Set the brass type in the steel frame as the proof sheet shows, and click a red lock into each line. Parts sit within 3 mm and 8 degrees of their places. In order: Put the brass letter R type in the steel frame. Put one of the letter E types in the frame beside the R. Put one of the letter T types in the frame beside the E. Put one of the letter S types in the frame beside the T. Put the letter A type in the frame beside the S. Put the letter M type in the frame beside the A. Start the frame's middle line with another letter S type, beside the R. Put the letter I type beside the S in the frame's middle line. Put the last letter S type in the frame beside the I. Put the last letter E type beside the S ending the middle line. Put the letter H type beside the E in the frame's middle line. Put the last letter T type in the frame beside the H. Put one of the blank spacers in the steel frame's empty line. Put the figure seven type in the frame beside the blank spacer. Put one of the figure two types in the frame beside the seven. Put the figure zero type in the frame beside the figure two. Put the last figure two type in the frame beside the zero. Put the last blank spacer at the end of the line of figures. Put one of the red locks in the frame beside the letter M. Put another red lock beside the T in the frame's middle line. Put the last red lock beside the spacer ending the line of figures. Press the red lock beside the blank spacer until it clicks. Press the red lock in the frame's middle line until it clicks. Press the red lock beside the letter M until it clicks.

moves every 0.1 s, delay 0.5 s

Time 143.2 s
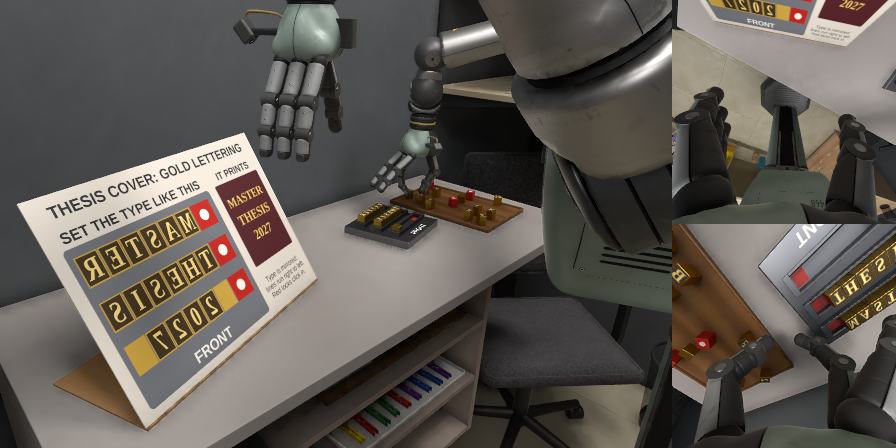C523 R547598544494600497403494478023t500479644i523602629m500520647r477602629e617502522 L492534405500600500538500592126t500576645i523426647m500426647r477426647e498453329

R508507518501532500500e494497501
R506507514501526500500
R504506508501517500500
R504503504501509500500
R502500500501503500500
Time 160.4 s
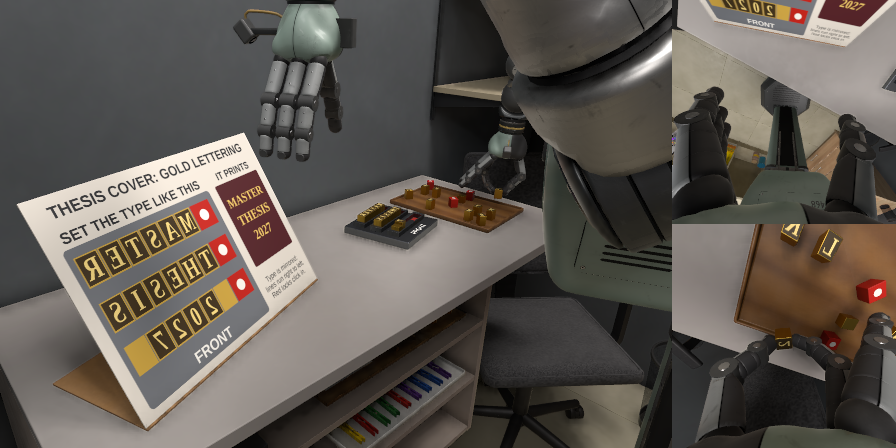C523 R603600558494600502403493522013t500483644i523591639m500515646r477591639e642484504 L492534405500600500538500592126t500576645i523426647m500426647r477426647e498453329

R471498478500464500500
R471499477499464500500
R472499477499465500500e482498508
R471499477500464500500
R471499478500464501500
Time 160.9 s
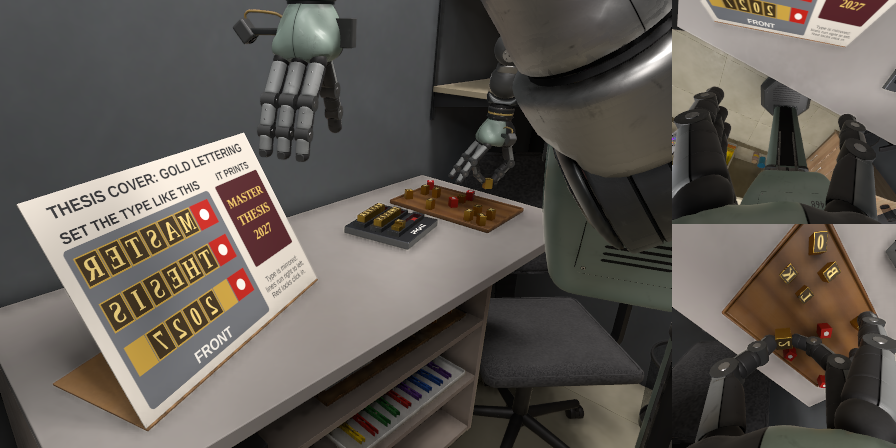C523 R591594549494600498405494470013t500483644i523585642m500515646r477586642e637479505 L492534405500600500538500592126t500576645i523426647m500426647r477426647e498453329

R472499478499465501500
R472499478499465500500
R471499477500464500500
R471499477500465501500e474500508
R471499477500465501500
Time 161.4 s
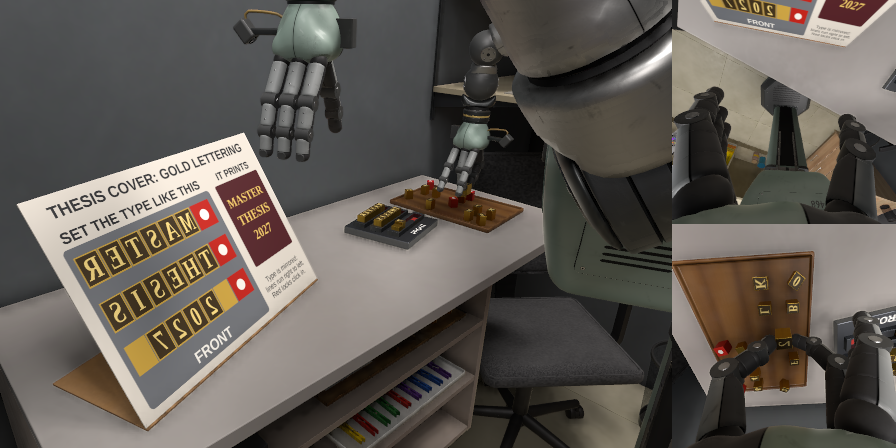C523 R575594538497600495445494417013t500483644i523582644m500515646r477586642e628478509 L492534405500600500538500592126t500576645i523426647m500426647r477426647e498453329

R472499478500464501500
R472499478500464500500
R471500478500465500500
R472502478499466501500
R474503479499468501500
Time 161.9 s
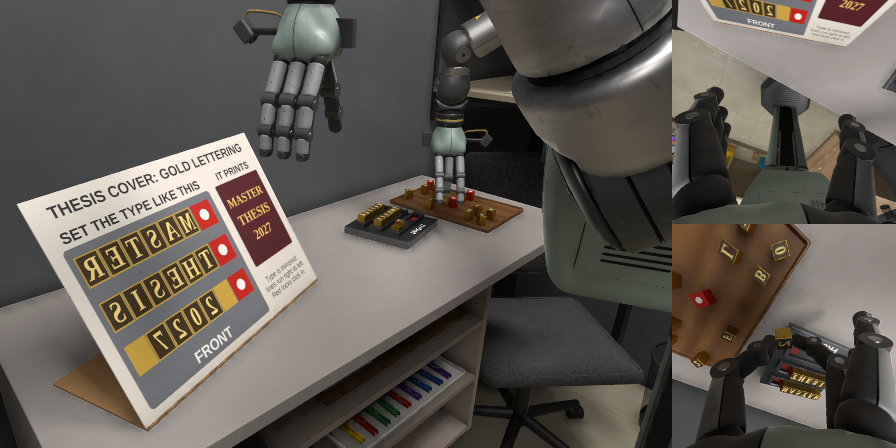C523 R559594526500600494509494401013t500483644i523582644m500515646r477586642e616478514 L492534405500600500538500592126t500576645i523426647m500426647r477426647e498453329

R480503482500474501500
R486502487500481501500
R492501492500489500500
R497500496500496500500
R500499499500499501500
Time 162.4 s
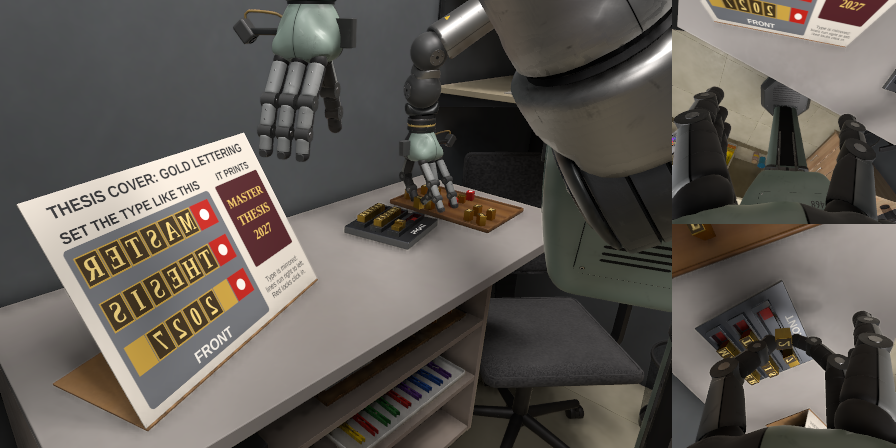C523 R543595515504600495569494427013t500483644i523582644m500515646r477586642e597476514 L492534405500600500538500592126t500576645i523426647m500426647r477426647e498453329

hold
R501499499500500500500
hold
hold
hold
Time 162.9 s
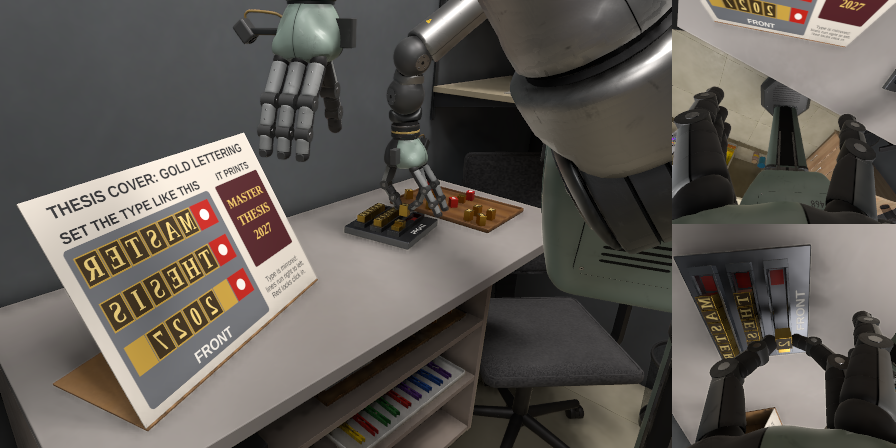C523 R537596511505600497584494447013t500483644i523582644m500515646r477586642e591475514 L492534405500600500538500592126t500576645i523426647m500426647r477426647e498453329

hold
R501499499
R501501499
R500503499
R500504498501501500500
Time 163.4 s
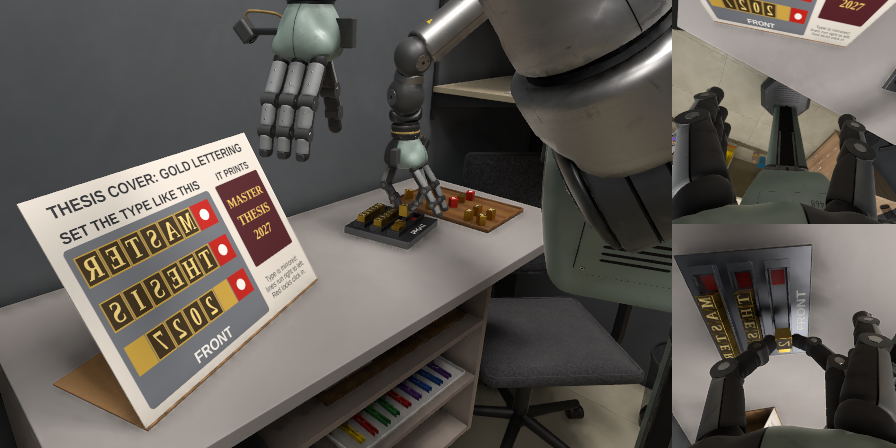C523 R537597511505600497585494447013t500483644i523582644m500515646r477586642e591475514 L492534405500600500538500592126t500576645i523426647m500426647r477426647e498453329

R500505498
R501505498
R501504499
R501504499
R500504498
R500504498
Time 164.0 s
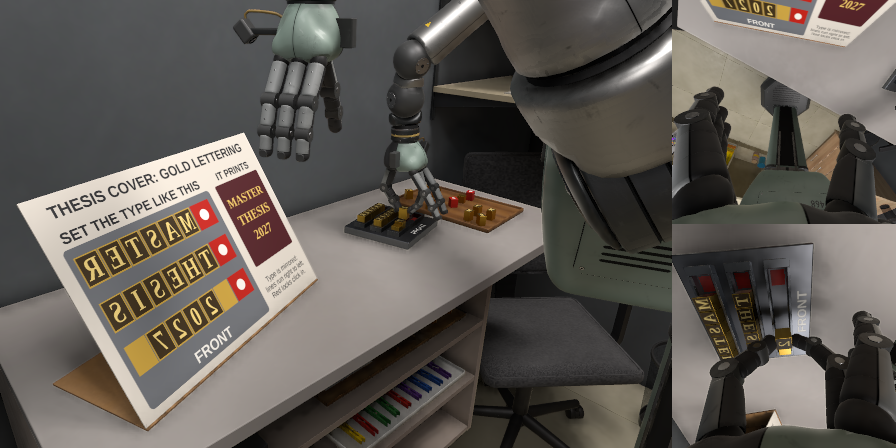C523 R537599511505600497584494446013t500483644i523582644m500515646r477586642e589476514 L492534405500600500538500592126t500576645i523426647m500426647r477426647e498453329

R500504498
R500504498
R500503498
R500503498
R500502499
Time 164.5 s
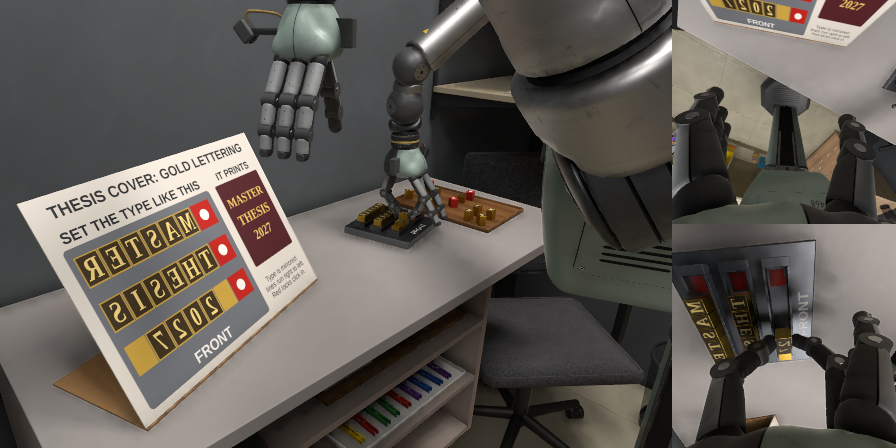C523 R537602510505600497584494446013t500483644i523582644m500515646r477586642e588477515 L492534405500600500538500592126t500576645i523426647m500426647r477426647e498453329

R501501499
hold
hold
Rt500512495m500480491
Rt500506498m500491497
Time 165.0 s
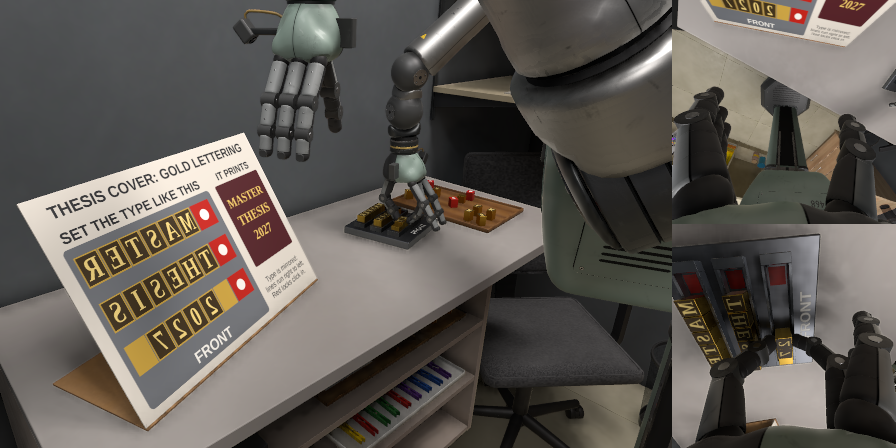C523 R537604510505600497584494446013t500483644i523582644m500515646r477586642e586479515 L492534405500600500538500592126t500576645i523426647m500426647r477426647e498453329

Rt500499500m500500501
Rm500501500
Rt500499500
Rm500501499
Rt500498500m500501500
Rm500502500
Rt500498500
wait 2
R500495499
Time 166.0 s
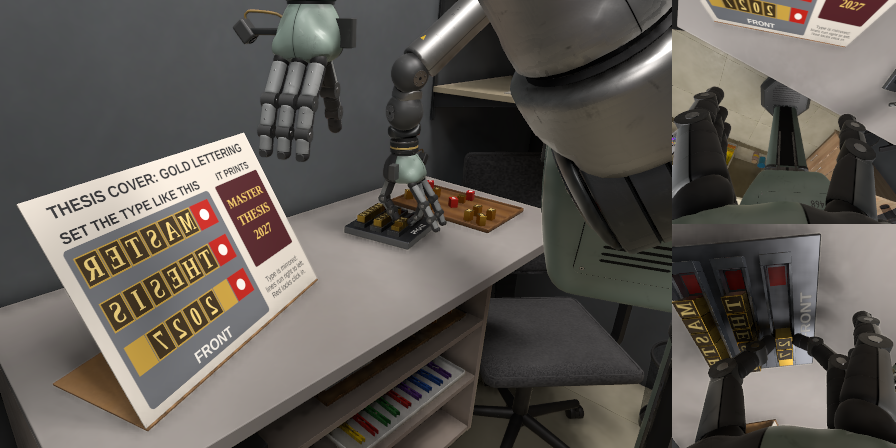C523 R537605510505600497584494446020t500480644i523582644m500518646r477586642e587479516 L492534405500600500538500592126t500576645i523426647m500426647r477426647e498453329

R500489499
R503486499500501499500i500508495m500501500r500506496
R508485501500503499500t500499500i500512493r500509494e509491496
R519488505500509500500i500512492e522495499
R533491510500515500500i500511492m500501500r500508494e538500502
R544495514500520500500i500509493e547504502
R548498515500523500500i500508493r500505496e549504498
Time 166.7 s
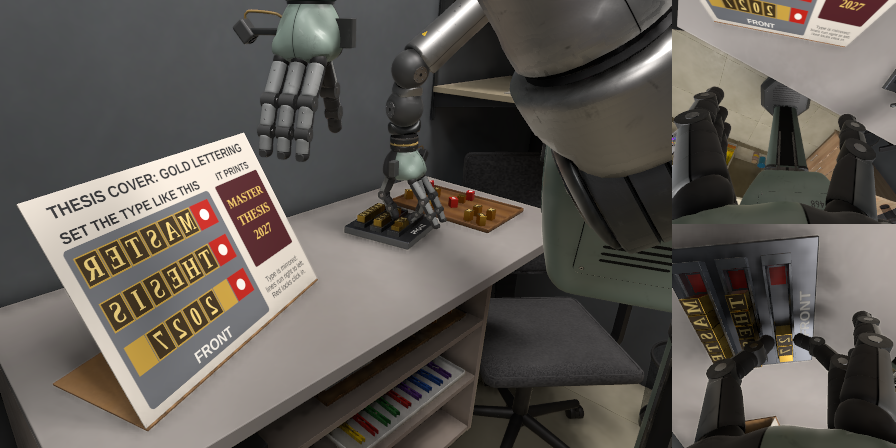C523 R537601510505600497584494446022t500479644i523583643m500519646r477587641e588477515 L492534405500600500538500592126t500576645i523426647m500426647r477426647e498453329

R551500515501525500500r500504496e546501493
R550501514501525500500r500504496e540495488
R549503514500523499500r500504496
R548506514500522499500i500501499r500504496
R541508512500519499500r500504496
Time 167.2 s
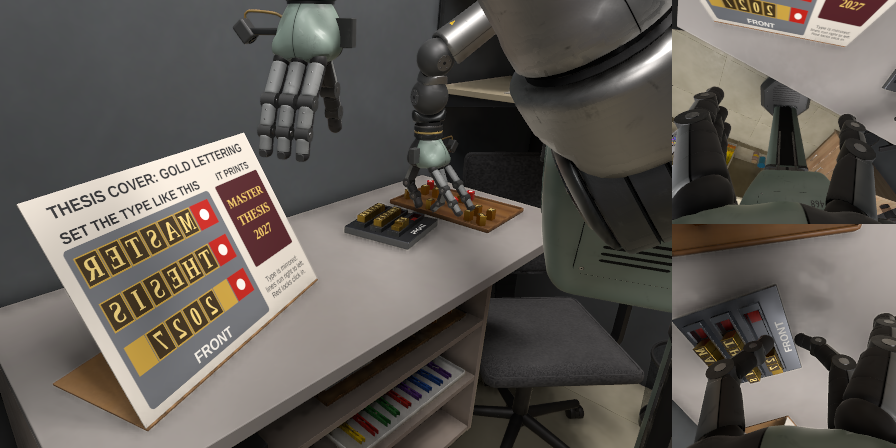C523 R555598516503600495564494423024t500479645i523600632m500520647r477598634e610477514 L492534405500600500538500592126t500576645i523426647m500426647r477426647e498453329

R531508509501515500500
R520506506501509500500
R510503502500504499500
R503501500
Rr500504496
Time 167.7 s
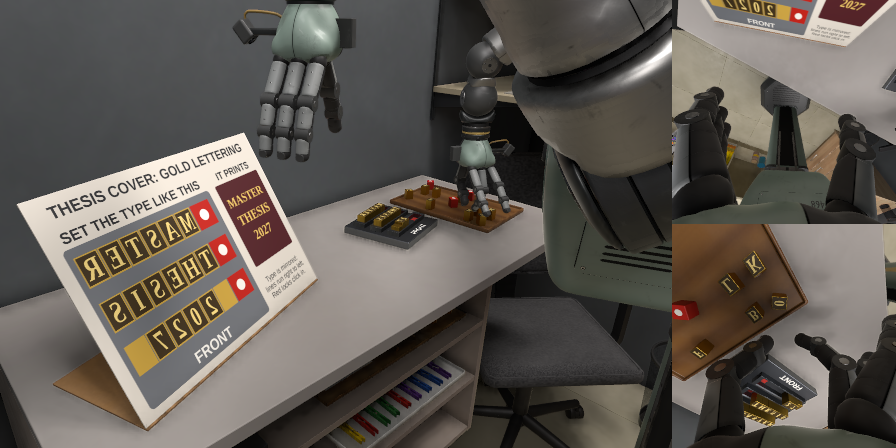C523 R580601524501600494527494404024t500479645i523602629m500520647r477598633e627474507 L492534405500600500538500592126t500576645i523426647m500426647r477426647e498453329

hold
hold
hold
R501502499r500504497
R501505499
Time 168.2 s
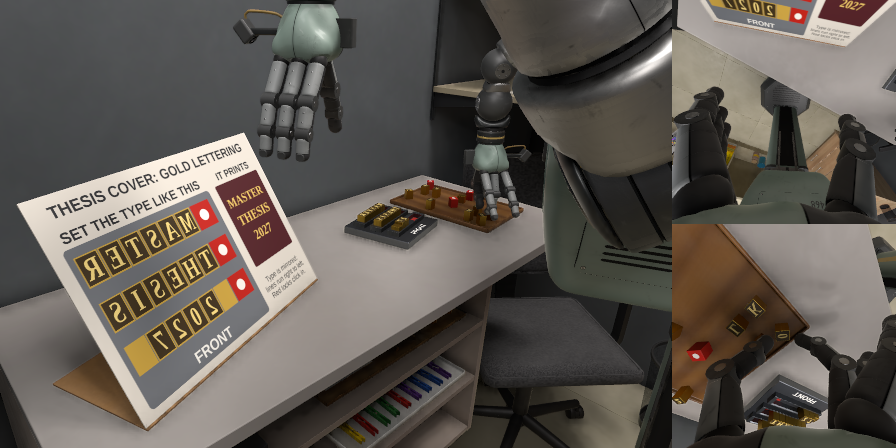C523 R585603526501600494518494402024t500479645i523602629m500520647r477597634e629474506 L492534405500600500538500592126t500576645i523426647m500426647r477426647e498453329

R500508498
R500510498r500504496
R501508499
R501504499r500504497
R500501499
hold
Rr500501499
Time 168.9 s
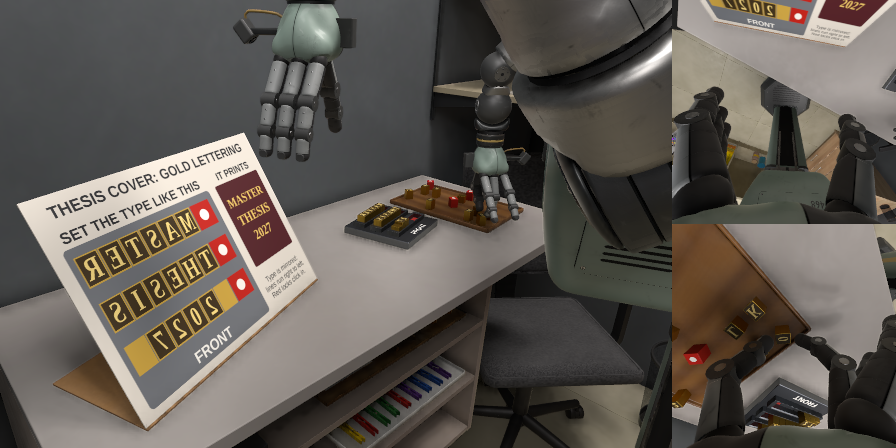C523 R585606526501600494518494402024t500479645i523602629m500520647r477599632e628477508 L492534405500600500538500592126t500576645i523426647m500426647r477426647e498453329

hold
Rt500501500m500498500
Rt500504500m500495500
hold
Rt500504500m500495500
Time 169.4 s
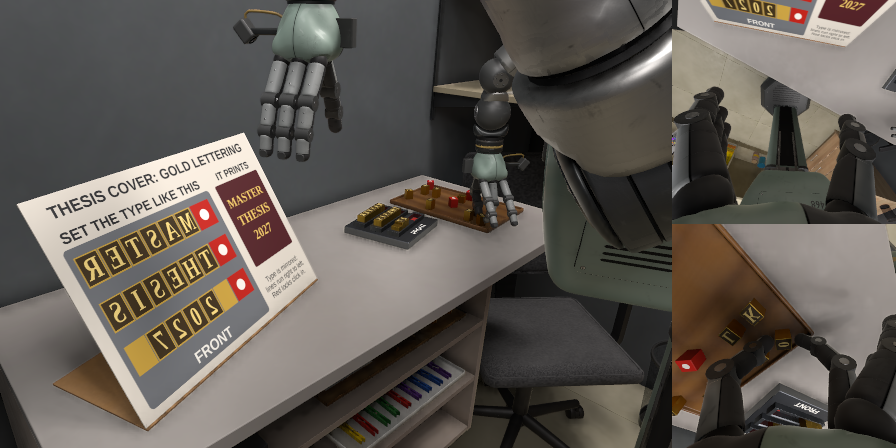C523 R585608526501600494518494402024t500479645i523602629m500520647r477602629e628478509 L492534405500600500538500592126t500576645i523426647m500426647r477426647e498453329

Rt500504500m500495500
Rt500502499i500500501m500495498
Rt500508497i500497503m500486494r500495504
Rt500513495i500494505m500479490r500494505
R501498499t500514494i500494505m500479490r500494505
R501491499t500515494i500494505r500494505
R500482498i500494505r500494505
R496476497501499501500i500493505r500493505
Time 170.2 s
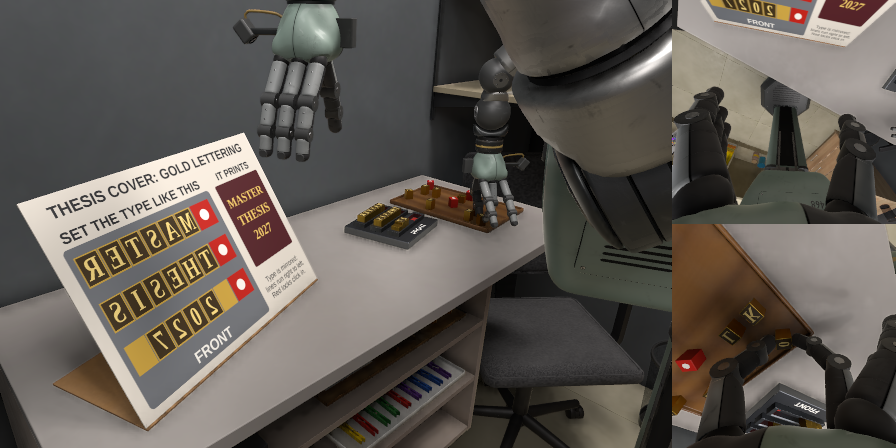C523 R585608526501600494518494402016t500482645i523603629m500515647r477602629e628478509 L492534405500600500538500592126t500576645i523426647m500426647r477426647e498453329

R491473496500496501500i500493505m500479490r500493504
R479477494500489500500i500493504r500496503
R467483491500482500500i500493504r500495503
R458490488500478500500r500495503e475503512
R454494487500476500500i500494503r500498501e468506515
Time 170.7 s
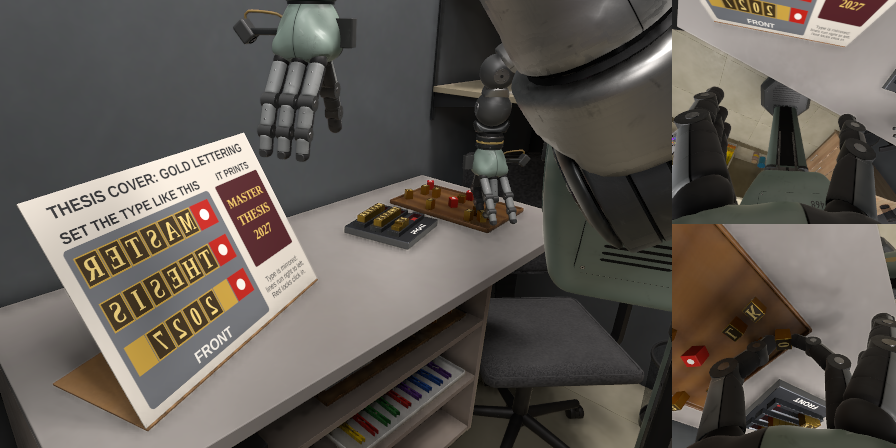C523 R585603526501600494518494402013t500483644i523594636m500514646r477594637e629473506 L492534405500600500538500592126t500576645i523426647m500426647r477426647e498453329

R454498487500476500500r500498501e464509516
R454500487500476500500e460509515
R455501487500477500500i500496502r500498501e457505511
R458502488500478501500e456501505
R465503490499482501500
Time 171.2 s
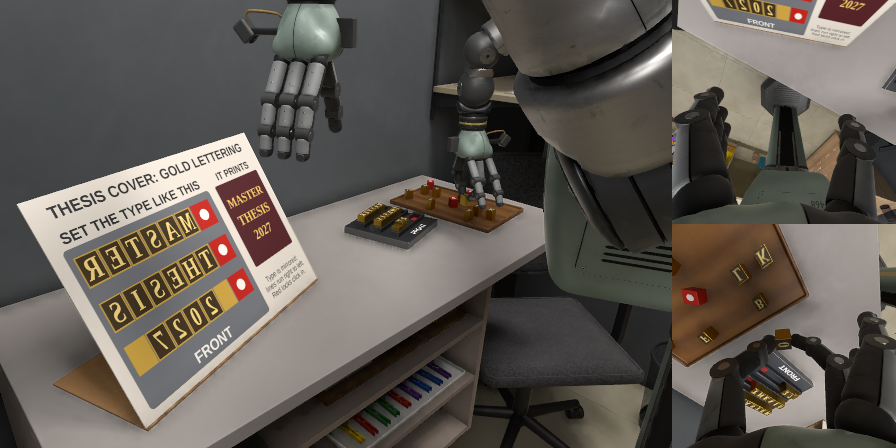C523 R569594522502600495546494411013t500483644i523585642m500514646r477585642e619472509 L492534405500600500538500592126t500576645i523426647m500426647r477426647e498453329

R475503492499487501500m500479491r500498501
R487502495500492501500
R495500497
hold
hold
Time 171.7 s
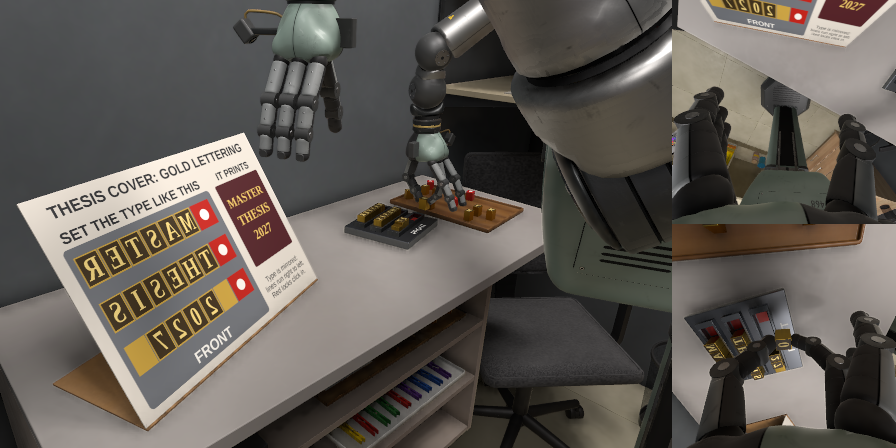C523 R545595516505600497579494439013t500483644i523579645m500514646r477583643e597474513 L492534405500600500538500592126t500576645i523426647m500426647r477426647e498453329

hold
hold
hold
hold
R501500499
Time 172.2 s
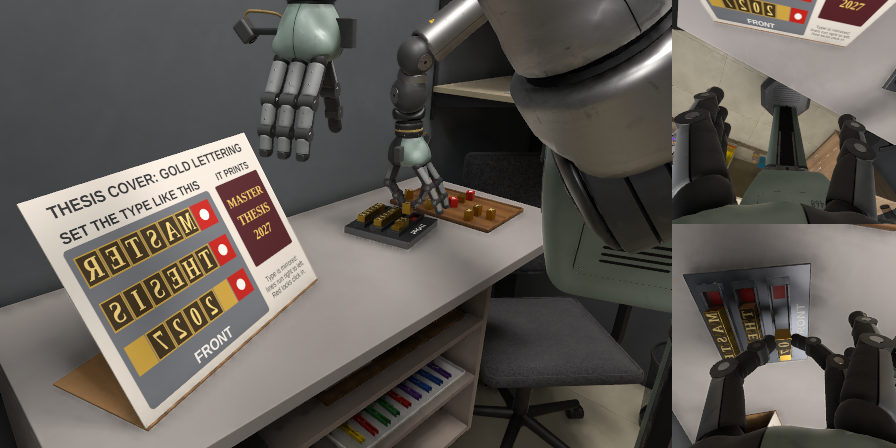C523 R540596514505600497584494447013t500483644i523578645m500514646r477582644e593474513 L492534405500600500538500592126t500576645i523426647m500426647r477426647e498453329

R501502498501499501500
R501504498501498501500
R501504498
R500504499
R500505499
R500505498
R500504498
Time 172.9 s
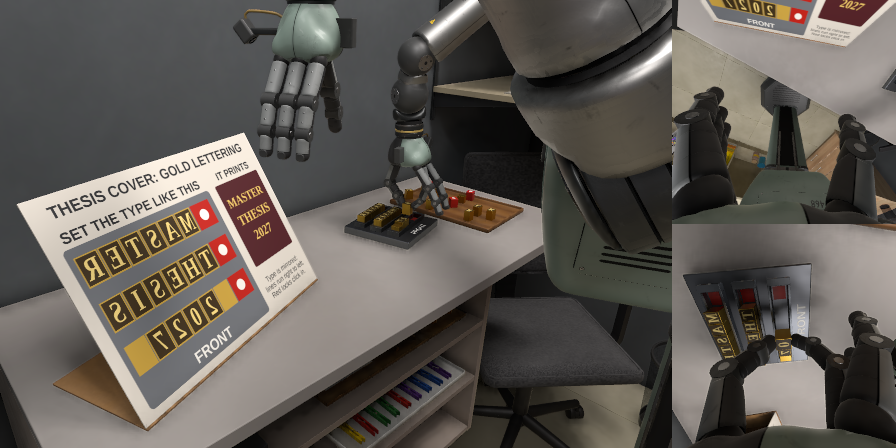C523 R540597514504600497585495447013t500483644i523578645m500514646r477582644e593475514 L492534405500600500538500592126t500576645i523426647m500426647r477426647e498453329

R501504498
R501504498
R500504498
R500503498
R500503498
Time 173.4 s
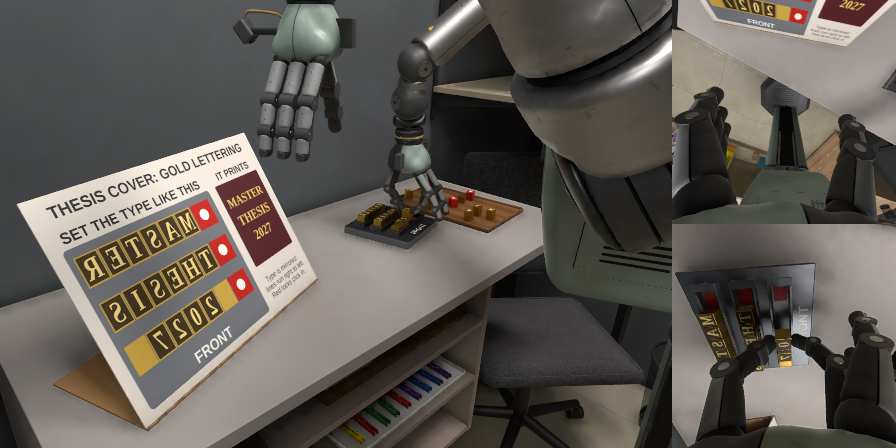C523 R539600514504600498585495448013t500483644i523578645m500514646r477582644e591477515 L492534405500600500538500592126t500576645i523426647m500426647r477426647e498453329

R500503498
hold
R501500499
hold
hold
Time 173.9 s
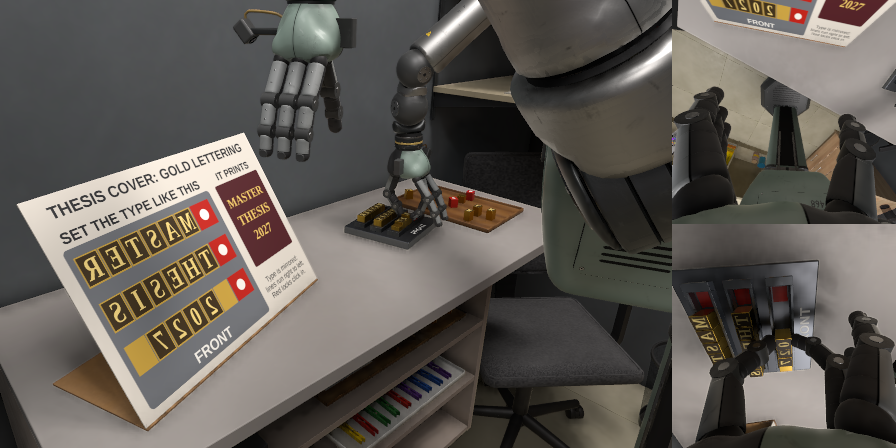C523 R539603514504600498585495448013t500483644i523578645m500514646r477582644e590478515 L492534405500600500538500592126t500576645i523426647m500426647r477426647e498453329

Rt500511496m500483493r500499500
Rt500504499m500493498
Rt500499500m500500501r500501500
Rm500501500r500501500
Rt500499500
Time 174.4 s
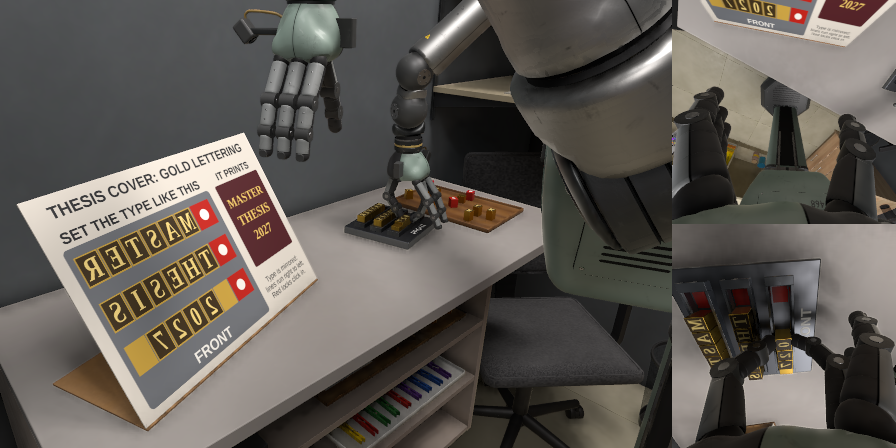C523 R539604514504600498585495448015t500482645i523578645m500515647r477581644e589479516 L492534405500600500538500592126t500576645i523426647m500426647r477426647e498453329

Rm500501499
Rt500498499m500502499
hold
Rt500498500
Ri500508496m500502500r500507496
R500498499
R500493499
R500488499
R501485501500499500500i500508495r500506495
R502486506500497500500i500512492r500508494
R504489519500492500500i500512492r500510493
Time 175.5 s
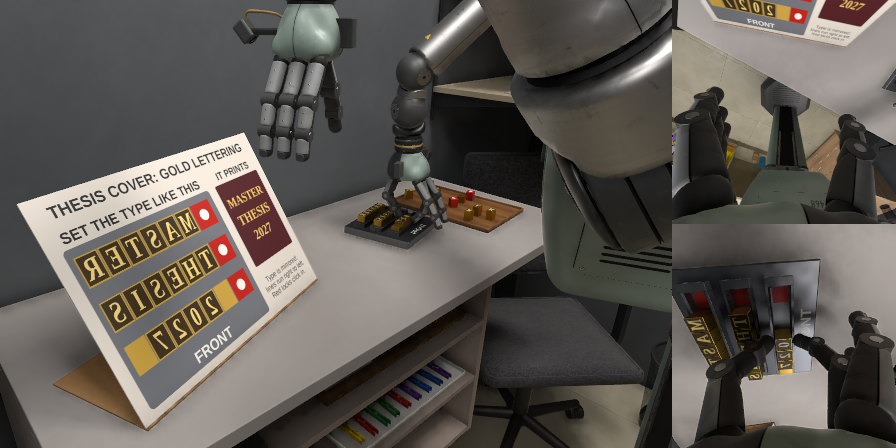C523 R539604514504600498585495448022t500479644i523581644m500519646r477585642e589478516 L492534405500600500538500592126t500576645i523426647m500426647r477426647e498453329

R505493532500487500500i500510492r500509493
R506496541500484500500r500506495
R507498545501482499500i500504496r500504496
R507499546501481499500
R507499545500481500500
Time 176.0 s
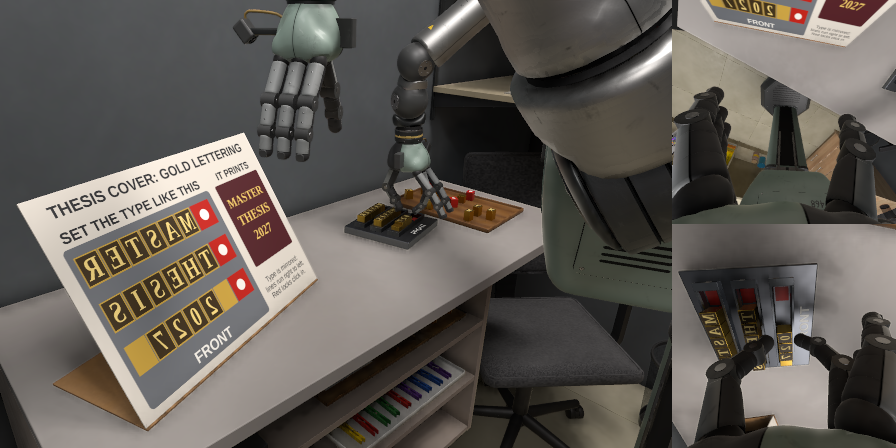C523 R540598516504600498587495451023t500479645i523594636m500519646r477594636e593475514 L492534405500600500538500592126t500576645i523426647m500426647r477426647e498453329

R508500546500481500500
R508501546501481500500
R507504544501481500500
R507506541501482500500
R506507534501485500500
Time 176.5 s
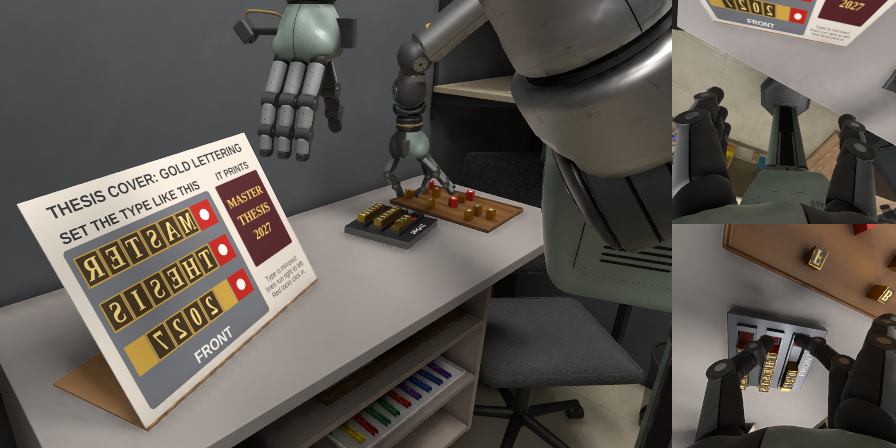C523 R543597540505600499598495481023t500479645i523599633m500519646r477602630e591476514 L492534405500600500538500592126t500576645i523426647m500426647r477426647e498453329

R504507524501490500500
R503505514501494500500
R502502505
R501500500
R500499499500500500500
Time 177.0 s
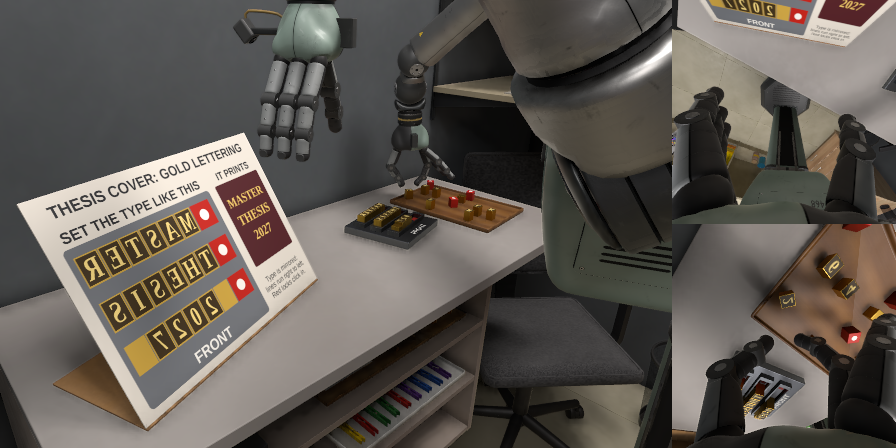C523 R547600564505600501599494515023t500479645i523599633m500519646r477602629e583481516 L492534405500600500538500592126t500576645i523426647m500426647r477426647e498453329

hold
hold
hold
R501499498
hold
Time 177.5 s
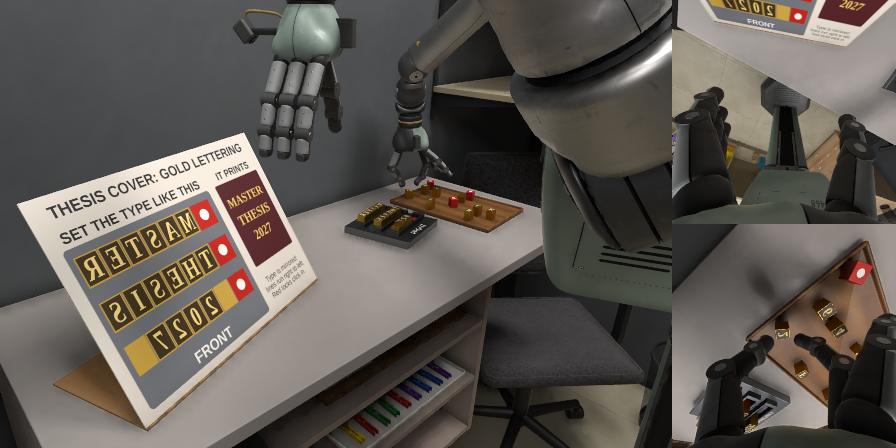C523 R547602570505600502597494523023t500479645i523599633m500519646r477602629e581484517 L492534405500600500538500592126t500576645i523426647m500426647r477426647e498453329

hold
R501501498
R501505498
R501508498
R501509499
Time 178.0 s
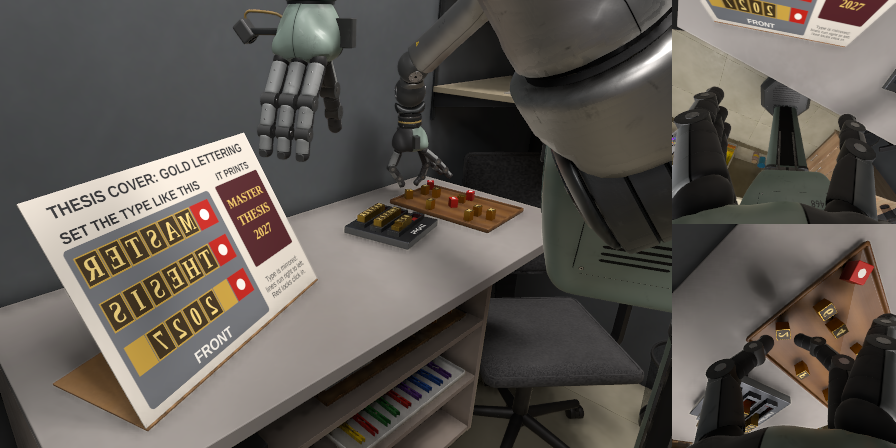C523 R547602570506600502597494523023t500479645i523599633m500519646r477602629e581484517 L492534405500600500538500592126t500576645i523426647m500426647r477426647e498453329

R501508499
R501505498
R501501498
hold
hold
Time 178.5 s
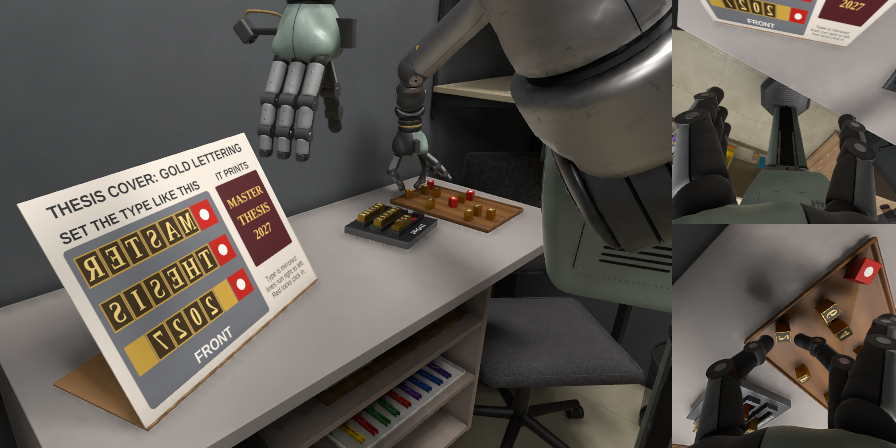C523 R547606570506600502597494523023t500479645i523599633m500519646r477602629e581486518 L492534405500600500538500592126t500576645i523426647m500426647r477426647e498453329

R501499499t500503500m500498500
Rt500504500m500496500
hold
Rt500504500m500496500
Rt500499500m500500501
Rt500505498i500503498m500492497r500499502
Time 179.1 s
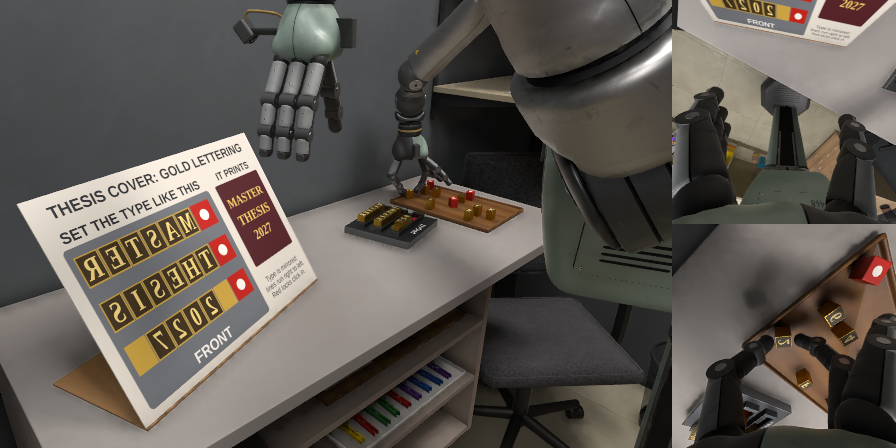C523 R548608570505600502597494523022t500479645i523599633m500519646r477602629e581487518 L492534405500600500538500592126t500576645i523426647m500426647r477426647e498453329

Rt500510496i500499500m500483493r500496503
Rt500514494i500496503m500478490r500494505
R500494499i500494505m500480491r500494505
R500486498t500514494i500494505r500494505
R500479496500501500500t500514495i500493505r500493505
R500474493500502500500m500480491r500493505
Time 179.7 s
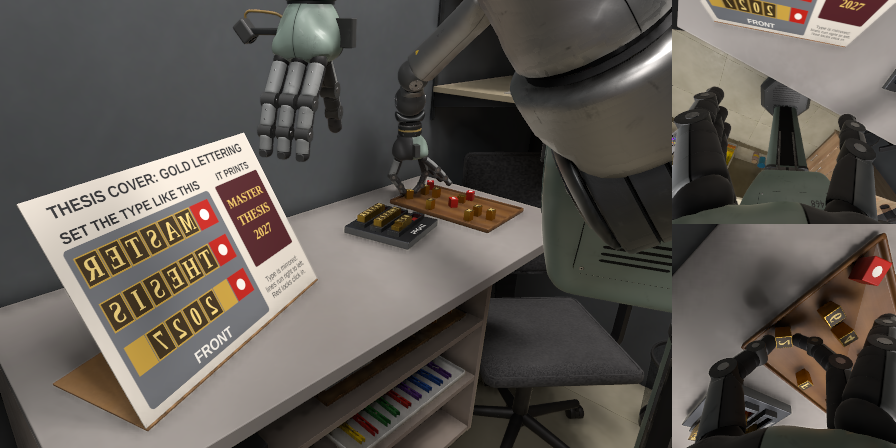C523 R548608570506600502597494523015t500482644i523599632m500515646r477601630e581487518 L492534405500600500538500592126t500576645i523426647m500426647r477426647e498453329

R499474485500506500500i500496503r500493504
R498479474500511500500i500495503r500493504
R497486463500515500500r500493504
R496492458500518500500i500499501r500493504
R495495456500519500500i500498501r500493504
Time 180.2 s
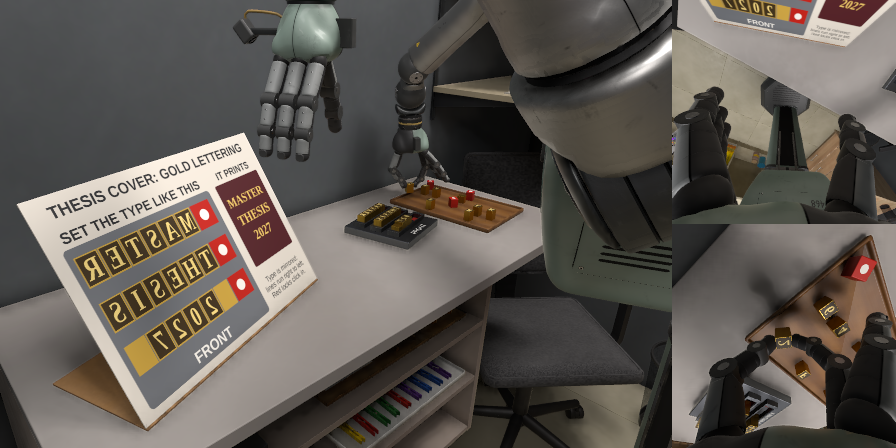C523 R547600569505600501597494522013t500483644i523590639m500514646r477591638e583482516 L492534405500600500538500592126t500576645i523426647m500426647r477426647e498453329

R495498455500519500500
R496499455500519500500i500499500r500496502
R496500454499519500500i500499500
R496500455499519500500i500498501
R496502458500518500500i500496502
